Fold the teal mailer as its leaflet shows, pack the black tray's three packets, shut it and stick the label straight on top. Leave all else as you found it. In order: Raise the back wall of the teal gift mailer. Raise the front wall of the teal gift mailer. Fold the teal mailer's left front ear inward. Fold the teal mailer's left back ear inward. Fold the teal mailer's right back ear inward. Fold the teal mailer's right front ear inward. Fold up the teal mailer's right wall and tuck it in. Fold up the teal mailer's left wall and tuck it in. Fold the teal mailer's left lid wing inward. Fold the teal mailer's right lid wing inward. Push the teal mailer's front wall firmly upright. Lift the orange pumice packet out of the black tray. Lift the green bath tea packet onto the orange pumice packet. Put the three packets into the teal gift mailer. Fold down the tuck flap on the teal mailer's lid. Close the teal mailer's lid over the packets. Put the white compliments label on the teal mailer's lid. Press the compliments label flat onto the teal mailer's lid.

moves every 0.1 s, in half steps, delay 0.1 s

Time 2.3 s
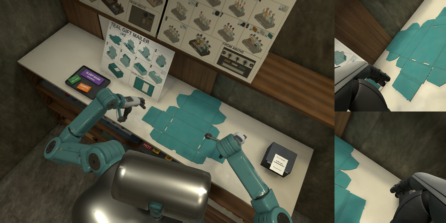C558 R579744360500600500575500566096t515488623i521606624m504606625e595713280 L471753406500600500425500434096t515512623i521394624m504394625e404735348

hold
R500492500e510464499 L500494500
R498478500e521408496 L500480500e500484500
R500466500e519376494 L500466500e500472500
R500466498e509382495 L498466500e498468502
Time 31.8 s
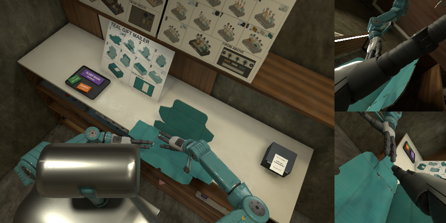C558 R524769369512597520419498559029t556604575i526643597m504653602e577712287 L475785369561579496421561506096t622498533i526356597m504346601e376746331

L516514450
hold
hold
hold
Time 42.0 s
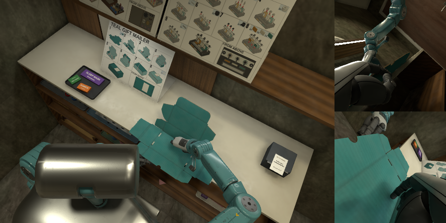C558 R530781375516596524416500554050t514504624i514593625m506544574e573716290 L484796361571571497429571504000t533422594i530392622m505460564e388754319

Ri502502500 L512452516i498496498
Rt504497501i502501501 L515452524498498502500
Ri503500501 L520454535499498510500i498495498
Rt505498501 L524456539500500518500
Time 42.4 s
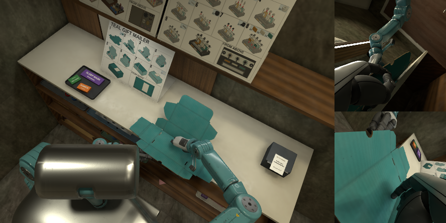C558 R530780376515596525416499554051t513502624i513594625m506544574e573716290 L486787364570572497429570504000t533422594i530391621m505460564e385752322

Rt505500501i503498501 L523462541499500526500i498497499
Rt503511500i502489501m500500498 L519466541500500534500
Rt504523499i503478500m500500497 L519472541499498538500
Rt504534497i504466498m500500497 L519476541501496540500
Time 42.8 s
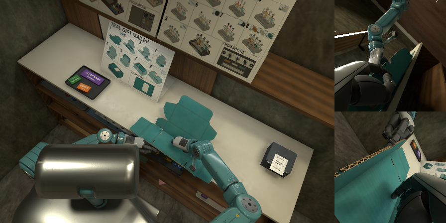C558 R530780375515596525416499554053t512501624i513593625m506544573e573716290 L489781371554584497416554506000t533422594i530393622m505460564e383748338

Ri504468498m500500497 L520482539501496540500i496494498
Rt504516499i503480499m500500497 L518488536501496538500i495494498
Rt502496501i502498500m500500497 L515498528500496532500i495494498
Rt501486502i502504500m500500497 L512508522501496524500i495496499
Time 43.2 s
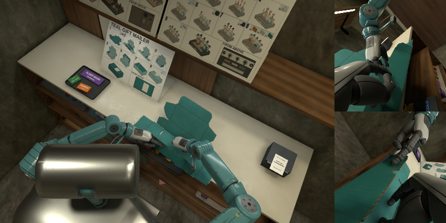C558 R529781376514596526416498554014t514530622i514574625m506544569e573717290 L491778377529596499404529506000t533422594i530389621m505460564e389745351

Rt501483502i501507500m500500497 L508516515500496514500
Rt501481502i501509501m500500497 L505520509i496499500
Rt502482502i501510501 L504518504
Rt502484502i501510501 L504516504
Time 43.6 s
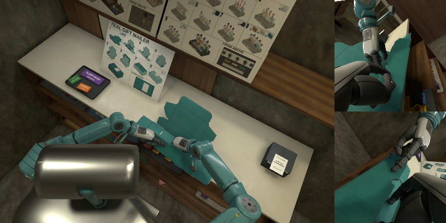C558 R530781375515596525416499554024t513521623i514576625m506544566e573716290 L492780379522597499403522505000t533422594i529386620m505460564e394745355

Rt503487501i501510501m500500502
Ri501510500m500500503 L504512502500498504500i496501501
Rt503490500i501510500m500500504 L502506500500498502500i497502501
Rt503492500i501510500m500500504 L498500498500498496500i497502501
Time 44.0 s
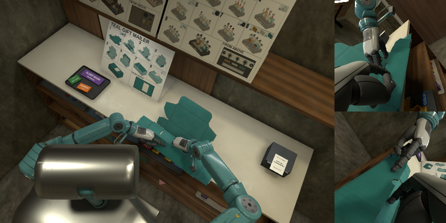C558 R530781375515596525416499554034t512513624i514580625m506544567e573716290 L492780379524597499403524505000t533422594i528386620m505460564e393745354

Rt503492500 L495494491499496490500
Ri501508500m500500502 L489490487498498482500i498502500
Rm500500502 L486496480497500471500
Rt503493500 L485508476498500464500i499502500
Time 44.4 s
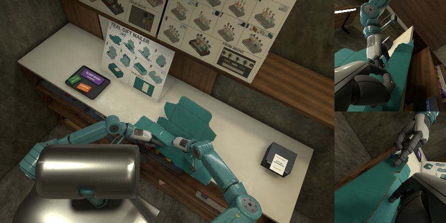C558 R530781375515596525416499554036t512511624i514582625m506544571e573716290 L491778376535594498406535505000t533422594i527389621m505460564e389745351

L481516476499498462500i499503501
Rm500500501 L474520479499498462500i500502501e471510436
L472524483498500466500
L470524484499500472500i501501500
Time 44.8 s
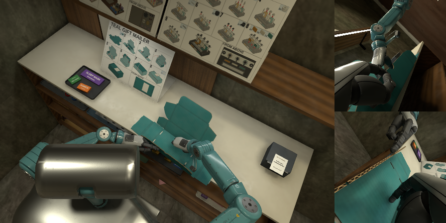C558 R530781375515596525416499554038t512510624i514582625m506543573e573716290 L487781371559581497419559504000t533422594i527392622m505460564e381746341

L459518493499504492500i502499500
L450514500501510512500
L465508504
L486504500501504506500
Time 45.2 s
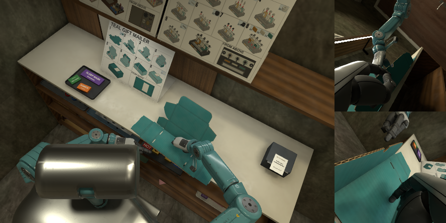C558 R530781375515596525416499554038t512509624i514582625m506543573e573716290 L478784370561579495421561507000t533422594i528391622m505460564e377746334

hold
L502502502500500502500
L502502502
hold
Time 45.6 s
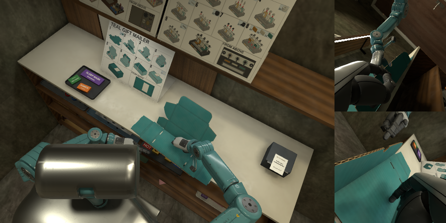C558 R530781375515596525416499554039t512508624i514582625m506543573e573716290 L477784369560580495420560508000t533422594i528391622m505460564e375745335

L490506517501506506500
L472516545502516516500
L463520560503522523500
L465518556504520521500
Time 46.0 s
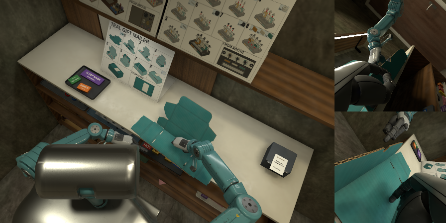C558 R530781375515596525416499554039t512508624i514582625m506543573e573716290 L473786375553584492417554514000t533422594i529391622m505460564e375744340

L476514548502516516500
L489508541501512510500
L499502544
L506496547498504502500
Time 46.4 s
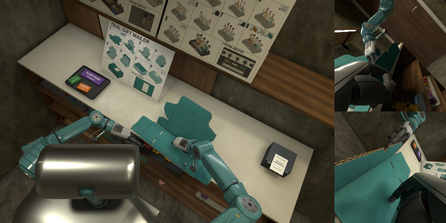C558 R530781375515596525416499554039t512508624i514582625m506543573e573716290 L469789384544589488414546524000t533422594i529391622m505460564e379741350

L517490546
L529484542496504502500
L540482533494504503500i500499499
L550482524492506503500
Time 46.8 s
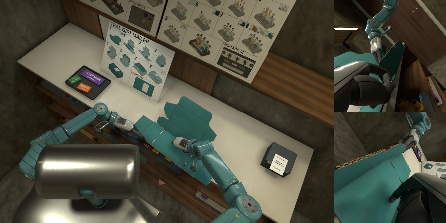C558 R530781375515596525416499554039t512508624i514582625m506543573e573716290 L473786393543589484415545526000t533422594i530392622m505460564e386740357

L554486506492506503500
L551492492492506503500e536498520
L545500479493504505500i499497499
L538506468493504505500
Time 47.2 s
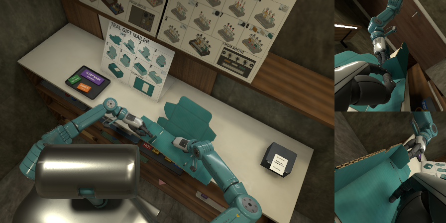C558 R530781375515596525416499554039t512508624i514582625m506543573e573716290 L483783393540589477415545527000t533422594i529392622m505460564e396740363

L529510463494504503500i500497499
L517514462494504503500
L508514467496504504500i501498499
L505512476498504502500i501499500
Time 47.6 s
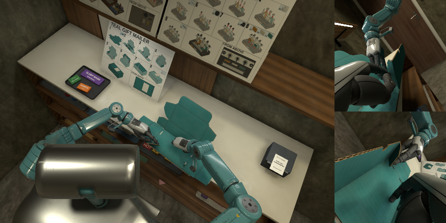C558 R530781375515596525416499554039t512508624i514582625m506543573e573716290 L488785385536589472414543527000t533422594i528389621m505460564e399741363

L503508490498502500500
L500504500
L499502512500500498500t499500500i501501500
L497500524503500494500
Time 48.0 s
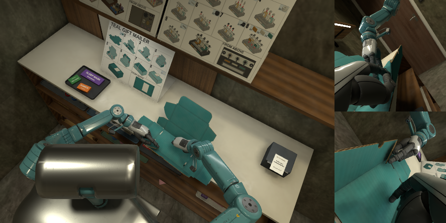C558 R530781375515596525416499554039t512508624i514582625m506543573e573716290 L488786383536589471415544528000t533422594i529388621m505460564e399742362

L494496532505498493500i501502501
L488494537505494491500i500502501
L477494540503488488500i500502501
L465494540504484484500
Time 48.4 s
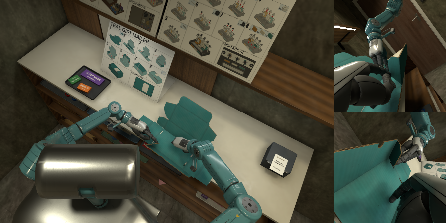C558 R530781375515596525416499554039t512508624i514582625m506543573e573716290 L486785389542587475417548527000t532422594i529389621m505460564e399742362

L461494540499480488500
L469496537493476495500
L482500534486472502500
L490500531479472508500
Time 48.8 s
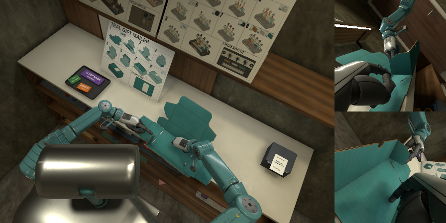C558 R530781375515596525416499554039t512508624i514582625m506543573e573716290 L480784397551583480417554513000t532422594i529390621m505460564e394742360

L494500530477472509500
L499500528477470511500
L503500529475470511500
L508502531475472511500
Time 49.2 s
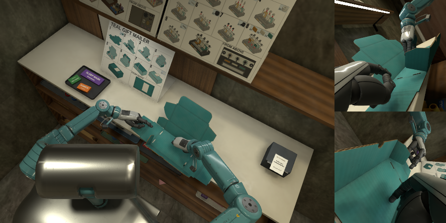C558 R530781375515596525416499554039t512508624i514582625m506543573e573716290 L478783403550583477413548486000t532422594i529390621m505460564e391741359

L518506536477472511500e510490519
L529510544477470509500e523490523
L533514546479472508500e534494522
L532512540481478506500
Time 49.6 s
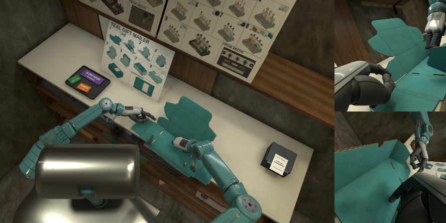C558 R530781375515596525416499554039t512508624i514582625m506543573e573716290 L483784411549582472416537460000t532422594i529390621m505460564e393740363

L531512526487484505500
L531512510494490503500
L533514496496494502500
L536514488
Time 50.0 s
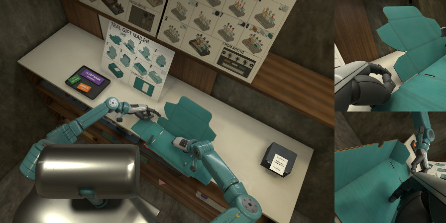C558 R530781375515596525416499554039t512508624i514582625m506543573e573716290 L489787414550581470420531449000t532422594i529390621m505460564e400739366

L531512479
L521508474
L507504473
L499500472t502501502
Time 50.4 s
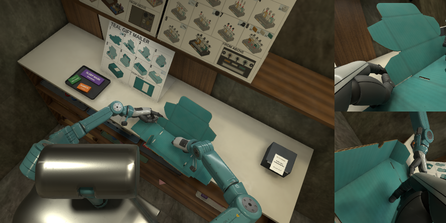C558 R530781375515596525416499554040t512508624i514582625m506543573e573716290 L494788411550581471421531448000t531421592i529390621m505460564e403741364

L491498473502504502500
L483498476504508500500t503502504
L477494475508512499500t503503505
L475486475514516498500t501502504
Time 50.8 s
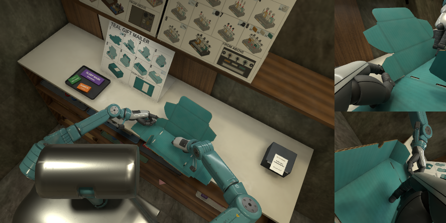C558 R530781375515596525416499554040t512508624i514582625m506543573e573716290 L491787406550581471419532450000t533421593i529390621m505460564e397742362

L483482472519520496500t500501501
L500484470519524494500t499500500
L515488472519524492500
L529492473519522492500
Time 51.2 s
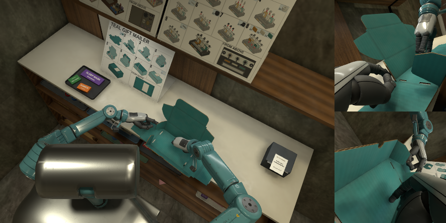C558 R530781375515596525416499554040t512508624i514582625m506543573e573716290 L488784400549583474415540467000t533422595i528391622m505460564e392742359

L539500480519522494500
L546508489519522494500
L548516500517520494500i501499499
L545520509515516496500
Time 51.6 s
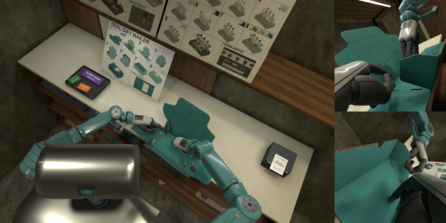C558 R530781375515596525416499554040t512508624i514582625m506543573e573716290 L496784396550584478413548486000t533422595i529391622m505460564e398743359

L537518512512514497500
L525514511508510499500
hold
L500502504500498500500
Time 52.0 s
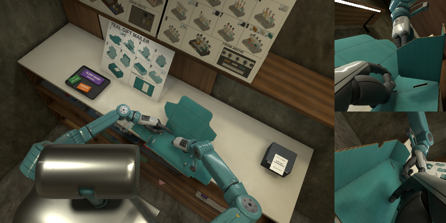C558 R530781375515596525416499554040t512508624i514582625m506543573e573716290 L503787398550584480414550498000t533422595i530390621m505460564e409744362

L488496499496494502500
L476492495492490503500i499500501
L464488494489488505500i499501501
L456486495490490503500i499500501
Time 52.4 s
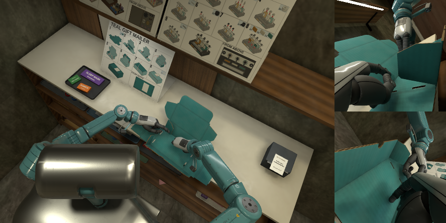C558 R530781375515596525416499554040t512508624i514582625m506543573e573716290 L499786397550584480413549492000t533422595i529390621m505460564e406744361

L445488504494498501500
L431494518502512498500e461484509
L441498521506516497500
L470500515
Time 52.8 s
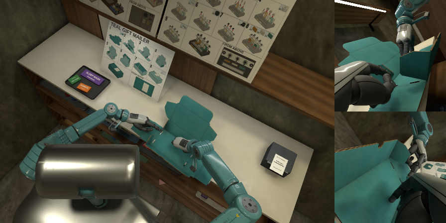C558 R530781375515596525416499554040t512508624i514582625m506543573e573716290 L487784399549584478413549493000t533422595i529390622m505460564e396742360

hold
hold
hold
hold
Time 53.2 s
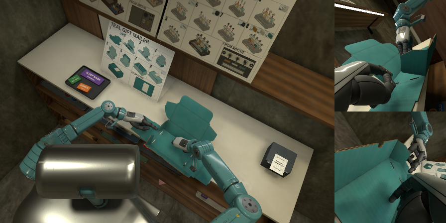C558 R530781375515596525416499554040t512508624i514582625m506543573e573716290 L485783399549584477413550495000t533422595i529390622m505460564e394741361

hold
hold
L502504502
hold
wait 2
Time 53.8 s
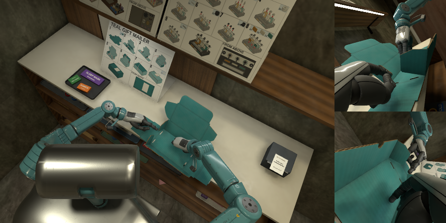C558 R530781375515596525416499554040t512508624i514582625m506543573e573716290 L485784399549584477413550495000t533422595i529390622m505460564e395741361

R506520503485508506500t503495501i501508501 L500494502502502504500
R507514509476514513500t503493501i501510501m500500501 L498488502503502506500
R507502509481514510500t503492500i500512500 L498484504505504509500
R504490502494512501500t503491500i500509500m500500501 L498484504505504509500
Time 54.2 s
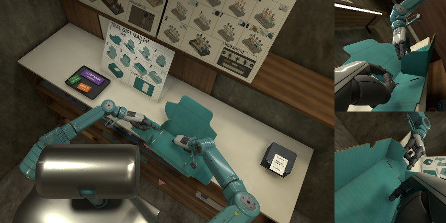C558 R530781376510598516419499558045t512506625i515589626m506543573e572716292 L484782399546586478412547497000t533422595i529390622m505460564e394740362

R500472496504510496500i500507499m500500501e515478494 L498480502505502507500
R495454489507508493500i500503500 L498480500505502507500
R490436483507510493500i501500500 L496482502503502508500
R489428475504514496500i500499500 L498484504503504508500
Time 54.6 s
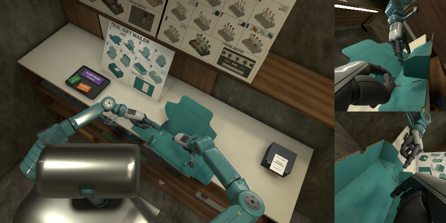C558 R530774375514598517423500564057t515498625i515596625m506543574e574712291 L484778400541589481409542501000t533422595i529390622m505460564e391738364

R500434468502518504500 L498482502505504507500
R515456461499522510500 L498482500505502507500
R533478458498526516500 L498482500505502509500
R544492453496530520500 L498482502505502509500
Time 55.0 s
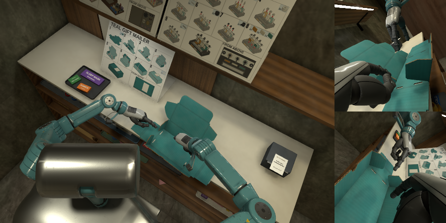C558 R531762368513598516433497574056t515498625i515595625m506543574e580708285 L483775400536592483407537504000t533422595i529390622m505460564e390735366

R548500451495530524500 L500482502503504506500
R548500451495530524500 L500484500503504506500
R548500453495530524500 L502484498505502507500
R548500455497530524500 L504484496507502507500
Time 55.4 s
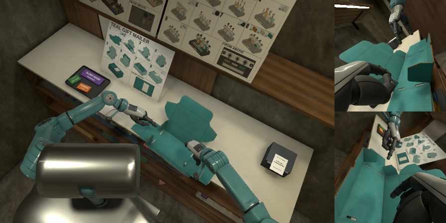C558 R541761357500599512452490587056t515498625i515595625m506543574e585708269 L483771401530594485405531507000t533422595i529390622m505460564e390732369

R549506460499528526500 L513482491509506509500
R553510464503526527500 L528478483515508512500
R554516468507524527500 L554480466522512515500
R554518472509524527500 L576484451526514515500
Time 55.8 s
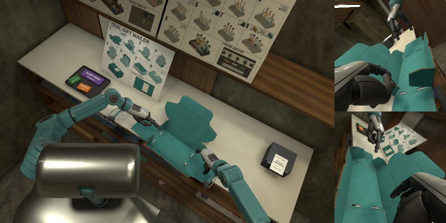C558 R551763349484598514473482595056t515498625i515595625m506543574e587707254 L487767399523597493404523514000t533422595i529390622m505460564e391730372

R553520474511522527500 L587486444531516514500
R553520476513522528500 L591486442531516514500
R551520478513522528500 L589488442531516514500
R549518480511522525500 L585488446531516514500
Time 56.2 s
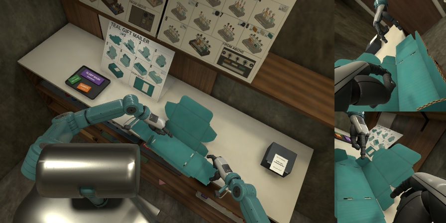C558 R561766344468591526493471595056t515498625i515595625m506543574e587706243 L504764388512599512404508528000t533422595i529390622m505460564e405731375

R532512488506514515500 L552492466521510509500
Re499502494 L520496486
hold
R498500500500500500500
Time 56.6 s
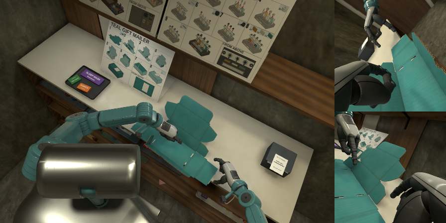C558 R566768342462587532504467594056t515498625i515595625m506543574e585709238 L513763382508597523406500534000t533422595i529390622m505460564e418730376

R500500498
hold
hold
hold
